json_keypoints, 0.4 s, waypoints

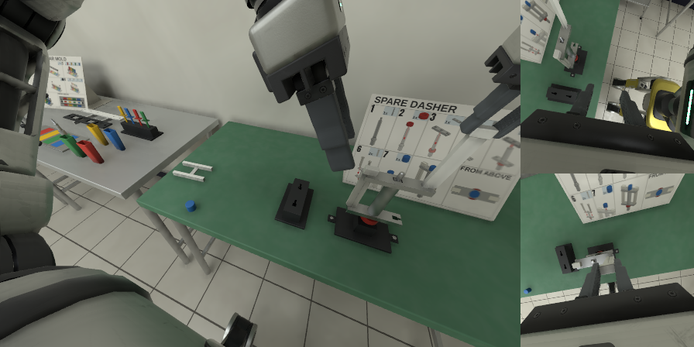R 470 -181 331, 27 2 -96, 4 -100 -1, 25. L 294 17 355, 2 -50 -86, -100 -3 0, 48. Base. Head 24 43. Camera 116 33 456, 67 29 -68, 40 -92 0
{"right": {"points": [437.5, -182.4, 446.1, 469.5, -157.9, 330.9, 471.2, -203.2, 330.6]}, "left": {"points": [292.0, 77.7, 458.6, 260.2, 16.2, 354.9, 328.0, 18.6, 354.9]}, "base": [0.0, 0.0, 0.000], "head": [0.413, 0.749]}

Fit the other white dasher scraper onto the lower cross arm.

{"right": {"points": [439.8, -181.5, 386.2, 471.2, -162.5, 270.5, 472.2, -198.2, 270.4]}, "head": [0.410, 0.749]}
